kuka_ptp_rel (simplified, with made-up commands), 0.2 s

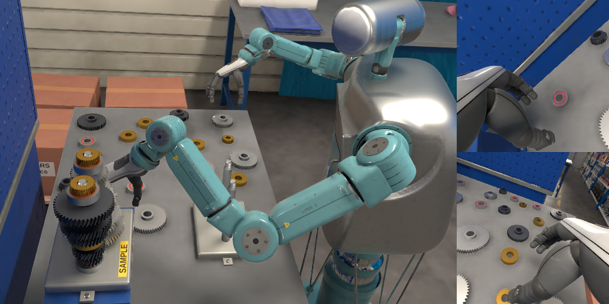R joints 27 65 -6 121 79 -69 31, 471 -282 143, -8 41 -91, 98 17 -1, 75, tips 15 2 125, 21 92 126, 4 92 125. L joints 62 22 -21 90 17 -100 31, 640 271 144, -1 0 -100, -97 -26 1, 58, tips 15 -10 124, 21 -83 126, 4 -84 125. Torso joints 238. Base. Camera 349 1076 879, 6 -82 -57, -99 -14 10

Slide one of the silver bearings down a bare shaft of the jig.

R: PTP_REL {A1 -1.14, A2 1.46, A3 1.74, A4 1.20, A5 0.97, A6 1.21, A7 0.42}
R: GRIP(75.4)
L: PTP_REL {A1 0.36, A2 -0.29, A3 1.01, A4 1.45, A5 -0.46, A6 -1.45, A7 -0.50}
L: GRIP(58.7)
SET_torso({t1 -11.3})
